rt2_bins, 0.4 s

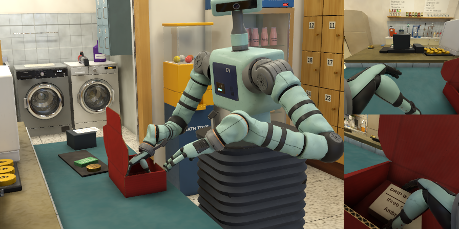R 461 20 18, 5 47 -88, 100 2 7, 81, tips 13 -13 102, 18 92 103, 3 93 104. L 421 326 180, 24 -67 -71, -94 -35 0, 81, tips 13 10 103, 18 -89 104, 3 -90 105. Base. Camera 874 1444 588, -35 -91 -21, -93 37 -2

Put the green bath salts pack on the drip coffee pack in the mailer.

0 127 126 151 128 128 128 0 128 128 128 128 128 128 128 128 128 128 128 128 128 128 128 0 128 128 128 128 128 128 128 128 128 128 128 128
